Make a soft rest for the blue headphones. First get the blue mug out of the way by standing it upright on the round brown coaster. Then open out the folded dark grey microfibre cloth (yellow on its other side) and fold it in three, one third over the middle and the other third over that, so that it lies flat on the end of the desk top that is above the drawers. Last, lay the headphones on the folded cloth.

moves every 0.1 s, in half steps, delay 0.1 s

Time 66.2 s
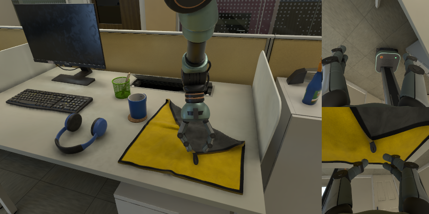C532 R523612372504592461599492491031t500476645i512524646m488524646e508494349 L274591377500600500589500545126t500575645i512426647m488426647e309547307

R496528492522498498500t500497501i500500501m500500501
R498530494522498498500
R500530496522498498500
R500526496520498498500
R498518496516500498500i500501500m500501500
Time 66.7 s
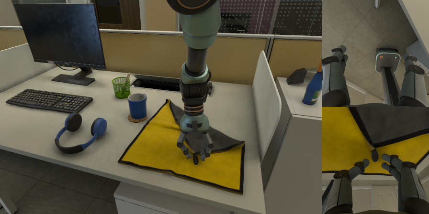C532 R523620371506598479599492491028t500477645i512522647m488522647e509494344 L274591377500600500589500545126t500575645i512426647m488426647e309547307

hold
hold
R500498498
Rt500504500i500495500m500495500
Rt500505500i500494500m500494500
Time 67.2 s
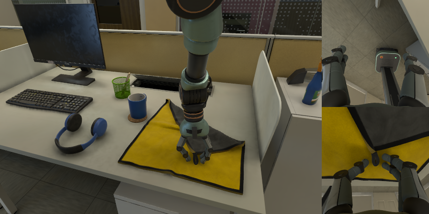C532 R523623371507599486599492491030t500476645i512523647m488523647e510496342 L274591377500600500589500545126t500575645i512426647m488426647e309547307

hold
Rt500505500i500494500m500494500
Rt500505500i500494500m500494500
Rt500505500i500494500m500494500
Rt500505500i500494500m500494500
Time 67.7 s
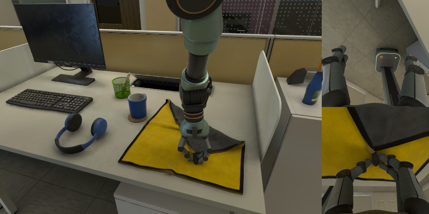C532 R523623371507599486599492491015t500483646i512515647m488515647e510496342 L274591377500600500589500545126t500575645i512426647m488426647e309547307

Rt500505500i500493499m500494499
Rt500505500i500493499m500494500
Rt500505500i500493499m500494500
Rt500506500i500493499m500495500
Rt500507499i500492499m500493499
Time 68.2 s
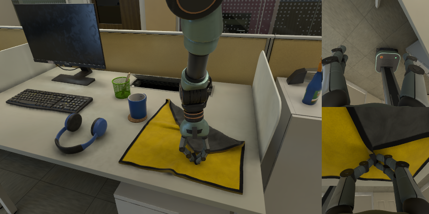C532 R523623371507599486599492491004t500488646i512510648m488508647e510496342 L274591377500600500589500545126t500575645i512426647m488426647e309547307

Rt500503499i500496499m500497499
Rt500514494i500487495m500489496
Rt500523488i500480490m500482491
Rt500530482i500475486m500477487
hold
Rt500525485i500478488
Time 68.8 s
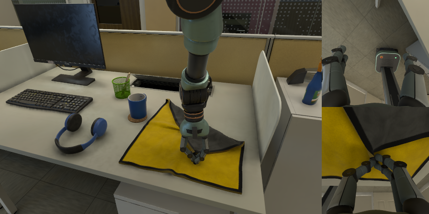C532 R523623371507599486599492491000t500493645i512506648m488503647e510496342 L274591377500600500589500545126t500575645i512426647m488426647e309547307

R500494498498498500500m500480489
R504478504488498498500
R510460512476500496500
R510454516474502496500
R508456512476504496500
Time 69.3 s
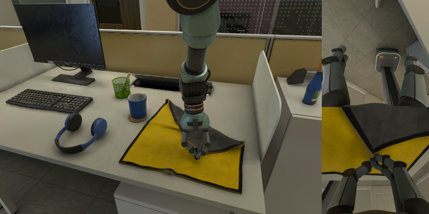C532 R524619373509597477599489492000t500493645i512505647m488503646e509494345 L275591377500600500589500545126t500575645i512426647m488426647e309547307

R506472504486504498500
hold
R500496496
hold
hold
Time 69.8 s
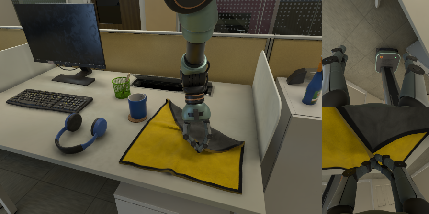C532 R526613374509594466599487491000t500493645i512505647m488503646e508494348 L275590377500600500589500545126t500575645i512426647m488426647e309547307

hold
R498498498
R498498500
hold
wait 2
R506482506490482500500
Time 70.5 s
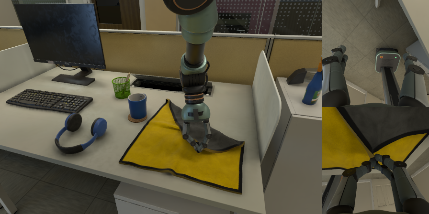C532 R525613375509594466599487491000t500493645i512505647m488503646e508494348 L274591377500600500589500545126t500575645i512426647m488426647e309547307

R516464516480464500500
R522448526476460500500
R526440530474460498500
R532434536476460496500
R536436536480464494500
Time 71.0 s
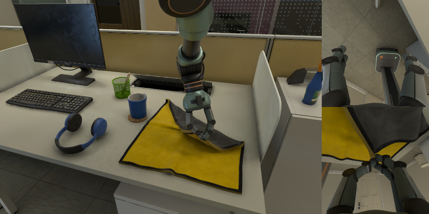C532 R530604380521587455597488521000t500493645i512505647m488503646e507496351 L274591377500600500589500545126t500575645i512426647m488426647e309547307

R538440538482466494500
R538446540486466496500
R536454540490466496500
R534462536490466496500
R534466536490464496500
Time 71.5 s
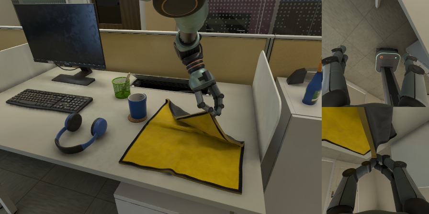C532 R541589392540578452584490554000t500493645i512505647m488503646e505497355 L275591377500600500589500545126t500575645i512426647m488426647e309547307

R534468536492464496500
R536468538492462496500
R538468540492462496500
R540466544494462496500
R544466548494460494500
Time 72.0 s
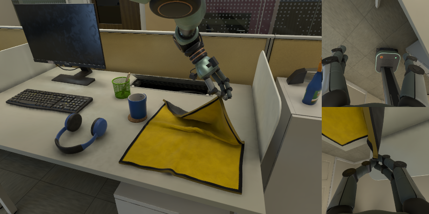C532 R552580403557573463560493580000t500493645i512505647m488503646e504498357 L274591377500600500589500545126t500575645i512426647m488426647e309547307

R548466550494458492500
R548468550494458492500
R548468552496460492500
R548470552496460492500
R542474544494464492500
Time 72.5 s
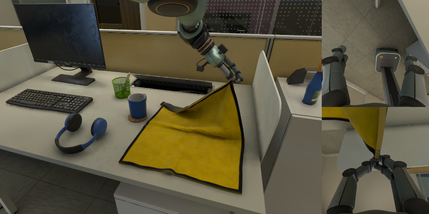C532 R564573417571568481529496596000t500493645i512505647m488503646e503498359 L274591377500600500589500545126t500575645i512426647m488426647e309547307

R532480532494472492500
R516488518496484496500
R504492504
hold
hold
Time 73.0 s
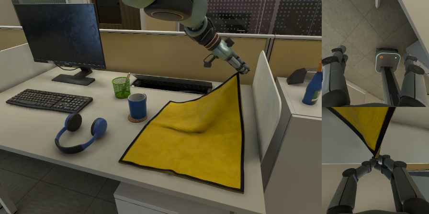C532 R573568427577564496505500600000t500493645i512506647m488503646e502500360 L274591377500600500589500545126t500575645i512426647m488426647e309547307

hold
hold
hold
hold
hold
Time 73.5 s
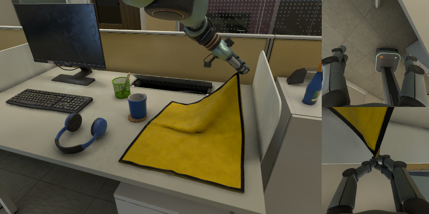C532 R572568427577564496505500600000t500493645i512506647m488503646e502500360 L274591377500600500589500545126t500575645i512426647m488426647e309547307

hold
hold
hold
L500500498
R500504496e500508500 L500506498e500506502
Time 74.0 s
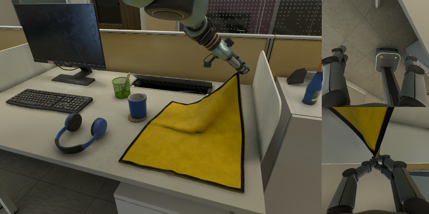C532 R572568427577564496505500600000t500493645i512506647m488503646e502500360 L274591377500600500589500545126t500575645i512426647m488426647e309547307

R500514496e500518500 L498518496e500518502
R498526496e500530500 L498528496e500530502
R498534496e500540500 L500536498e500538502
R500544496e496550500 L500544498e500542502
R500552496e494562500 L500554498e500544500
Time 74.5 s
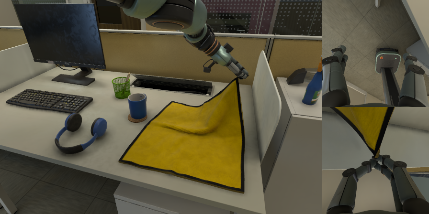C532 R572573427577564496505500600000t500493645i512506647m488503646e502506359 L274596377500600500589500545126t500575645i512426647m488426647e309553307

R498548498e494556500 L498550498e500542500
R498540498e498546500 L498542498e500540500
R498538496e500544500 L498540498e500542502
R498538496e500542500 L500540496e500542502
R500538496e500544500 L500540496e500542500
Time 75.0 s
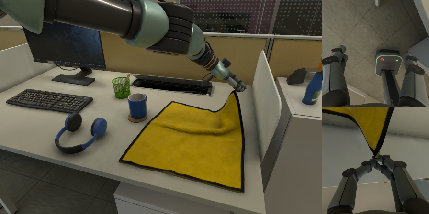C532 R572588427577564496505500600000t500493645i512506647m488503646e501520360 L274610377500600500589500545126t500575645i512426647m488426647e309565306

R500538496e498544500 L500540498e500540502
R498536498e500540500 L500538498e500540502
R498540498e498546500 L500542498e500542502
R500538496e498544500 L500540498e500542502
R500538496e500544500 L500540498e500542502
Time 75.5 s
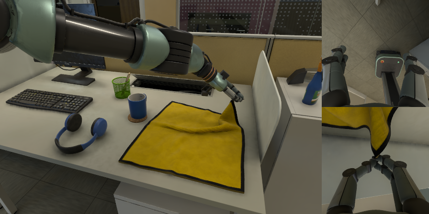C532 R572599427577564496505500600000t500493645i512506647m488503646e501532360 L274622377500600500589500545126t500575645i512426647m488426647e309577306

R498538498e500544500 L498540498e500542502
R498538498e500542500 L498540498e500542502
R498542496e498546500 L500544498e500542500
R500538496e498544500 L500540498e500540500
R500536496e500540500 L500538498e500538500
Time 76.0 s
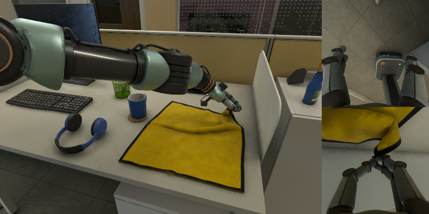C532 R572611427577564496505500600000t500493645i512506647m488503646e501544360 L274634377500600500589500545126t500575645i512426647m488426647e309588306

R500530498e502534500 L498532498e500540502
R498520498e506522500 L498522498e498536502
R498510496 L500512498e500522502
hold
hold
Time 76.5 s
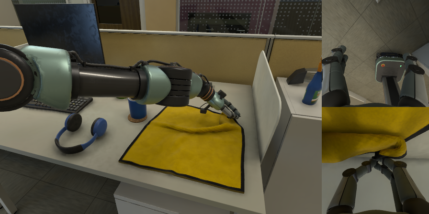C532 R572619427577564496505500600000t500493645i512505647m488503646e502551359 L274642377500600500589500545126t500575645i512426647m488426647e309598307

R498498496502500500500
hold
hold
R508494504496492502500
R520492512494482504500
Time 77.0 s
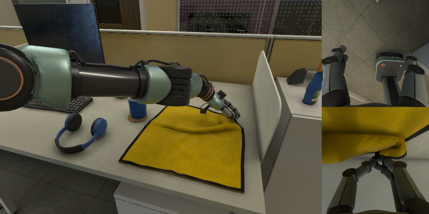C532 R572619427577564497505499600000t500493645i512505647m488503646e502551359 L275642377500600500589500545126t500575645i512426647m488426647e309598307

R528492518496476502500
R534490524498474498500
R536494526502470496500
R536500528504466496500
R534504526506464492500
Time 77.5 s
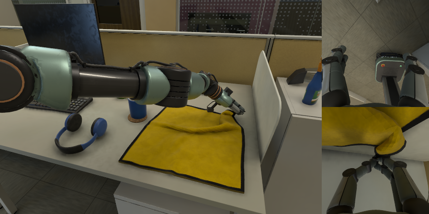C532 R581618433576564512483502599000t500493645i512506647m488503646e502551360 L275642377500600500589500545126t500575645i512426647m488426647e309598307

R532508524508464490500
R530508522510462488500
R524508518512466488500
R512504508508478492500
hold
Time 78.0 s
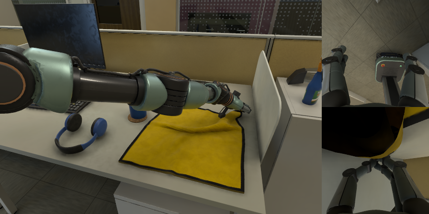C532 R589620441573556539454499589000t500494645i512506647m488503646e499557361 L275642377500600500589500545126t500575645i512426647m488426647e309598307

hold
R498496498502500500500
hold
hold
hold
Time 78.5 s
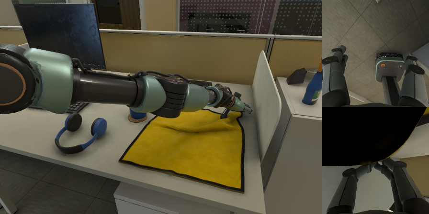C532 R590620442571554545448497585000t500494645i512506647m488503646e499558361 L274642377500600500589500545126t500575645i512426647m488426647e309598307

R498496496t500515491i500487492m500489493
Rt500497498i500504498m500507499
Rt500484500i500516499m500519500
Rt500481502i500518500m500521501
Rt500482502i500516501m500519501
Rt500493501i500507501m500508501
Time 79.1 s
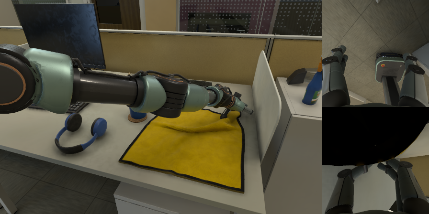C532 R590620442571554545448497586017t500482645i512516646m488516646e499558360 L275642377500600500589500545126t500575645i512426647m488426647e309598307

Ri500502500m500502500
R498494496500502500500t500501500m500499500
R494484494496514508500i500499500
R488474494492526518500t500501500m500499500
R484466494488532524500
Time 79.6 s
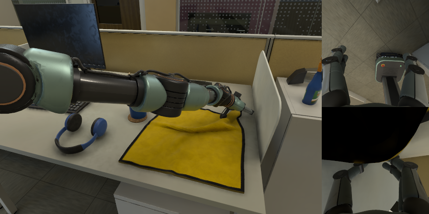C532 R589619441572556541452497588031t500475646i512523647m488524647e499557361 L275642377500600500589500545126t500575645i512426647m488426647e309598307

R476456486486532526500 L498500498
R468442482482528528500
R470436478482522526500
R472446480486514522500
R482464484490506512500
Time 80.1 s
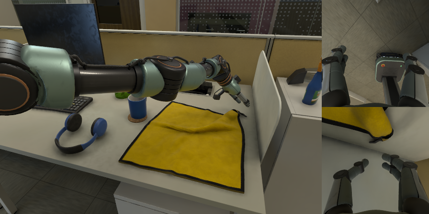C532 R584609439565575515476501597030t500476646i512523647m488523647e498548368 L274642377500600500589500545126t500575645i512426647m488426647e309598307

R492484492496502506500
hold
R498498496
hold
hold
